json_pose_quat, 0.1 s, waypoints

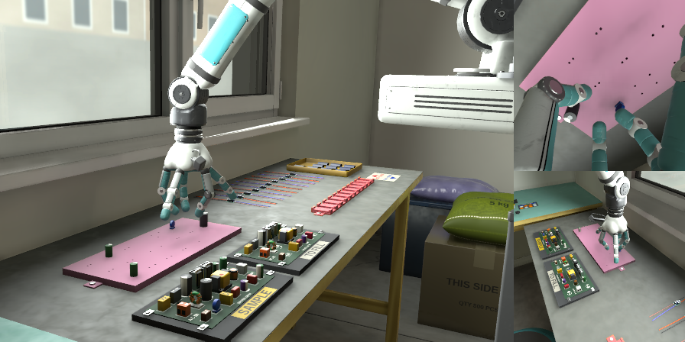R 580 270 50, -1 0 -100, 99 15 -1, 40, tips 0 -28 147, 113 -36 129, 17 23 146, -16 23 147, -112 -37 129. Camera -272 999 348, 66 -73 -18, -74 -67 3
{"arm": {"position": [0.580, 0.270, 0.050], "rotation": [0.002, -0.653, -0.757, 0.002], "gripper": 0.040, "thumb": [0.000, -0.028, 0.147], "index": [0.113, -0.036, 0.129], "middle": [0.017, 0.023, 0.146], "ring": [-0.016, 0.023, 0.147], "little": [-0.112, -0.037, 0.129]}}

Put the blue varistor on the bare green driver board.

{"arm": {"position": [0.610, 0.285, 0.042], "rotation": [0.000, -0.565, -0.825, 0.002], "middle": [0.017, 0.022, 0.146], "ring": [-0.017, 0.023, 0.147], "little": [-0.113, -0.036, 0.129]}}
